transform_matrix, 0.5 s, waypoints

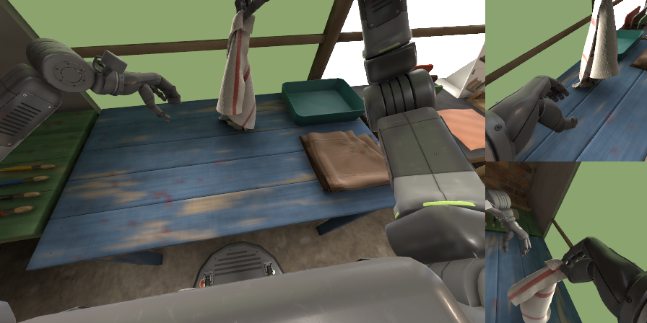R 582 -87 1215, 8 39 -92, 58 73 36, 0, tips 17 46 122, 20 60 126, 4 55 124, -12 51 121, -28 53 109. L 526 139 1019, -5 -36 -93, -91 39 -11, 50, tips 15 -14 124, 21 -80 125, 4 -79 126, -12 -80 122, -28 -82 109. Base. Head -8 52. Camera 101 -10 1336, 55 -9 -83, -14 -99 1
right matrix: -0.809 0.583 0.078 0.582 0.563 0.728 0.392 -0.087 0.172 0.361 -0.917 1.215; gripper: 0.000; thumb: 0.017 0.046 0.122; index: 0.020 0.060 0.126; middle: 0.004 0.055 0.124; ring: -0.012 0.051 0.121; little: -0.028 0.053 0.109
left matrix: -0.402 -0.914 -0.045 0.526 -0.847 0.390 -0.361 0.139 0.348 -0.107 -0.931 1.019; gripper: 0.050; thumb: 0.015 -0.014 0.124; index: 0.021 -0.080 0.125; middle: 0.004 -0.079 0.126; ring: -0.012 -0.080 0.122; little: -0.028 -0.082 0.109
base: 0.000 0.000 0.000
head: -0.139 0.908

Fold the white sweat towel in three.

right matrix: -0.900 0.433 0.048 0.580 0.404 0.789 0.462 -0.084 0.162 0.436 -0.885 1.262; thumb: 0.021 0.077 0.103; index: 0.019 0.034 0.114; middle: 0.005 0.046 0.119
left matrix: -0.295 -0.955 -0.031 0.532 -0.859 0.279 -0.429 0.150 0.419 -0.100 -0.903 1.040; gripper: 0.051; index: 0.021 -0.079 0.125; middle: 0.004 -0.080 0.126; little: -0.028 -0.081 0.109
head: -0.141 0.908
